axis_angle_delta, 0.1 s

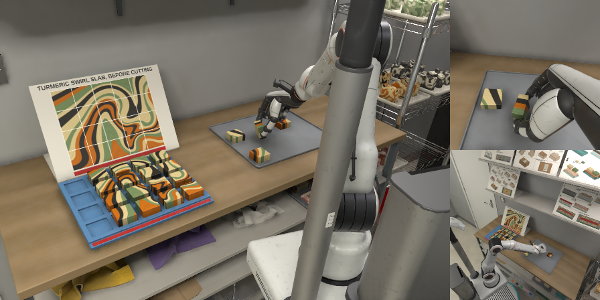R 652 -50 51, 4 39 -92, 99 -12 -1, 28, tips 21 34 176, 21 102 178, 9 64 89, -14 61 79, -31 59 72. Base. Camera -507 507 724, 80 -29 -52, -32 -95 4

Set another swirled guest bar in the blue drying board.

position: -0.1 0.0 0.2; rotation: -1.00 0.09 -0.05 9.9; gripper: 1.3; thumb: 0.1 1.1 -0.2; index: 0.1 -1.1 -0.2; middle: 0.0 -0.1 0.1; ring: 0.0 0.0 0.0; little: 0.1 0.0 0.0
base: 0.0 0.0 0.0
